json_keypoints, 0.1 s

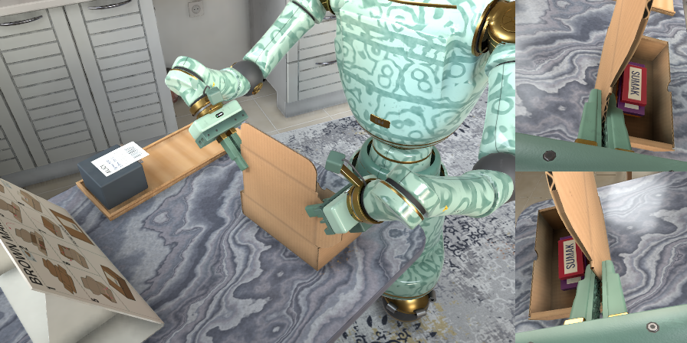R 602 -50 161, 2 76 -65, 100 -3 0, 5. L 614 142 164, -3 -76 -65, -100 4 -1, 2. Base. Camera 1082 493 752, -52 -55 -65, -70 72 -5
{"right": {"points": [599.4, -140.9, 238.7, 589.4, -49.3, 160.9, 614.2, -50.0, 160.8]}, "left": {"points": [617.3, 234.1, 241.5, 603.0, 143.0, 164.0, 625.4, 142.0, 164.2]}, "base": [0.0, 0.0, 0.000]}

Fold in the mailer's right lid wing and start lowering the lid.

{"right": {"points": [603.4, -138.2, 238.3, 595.5, -46.7, 160.6, 615.5, -47.2, 160.4]}, "left": {"points": [616.9, 231.9, 241.5, 604.1, 140.6, 164.0, 624.5, 139.8, 164.3]}}
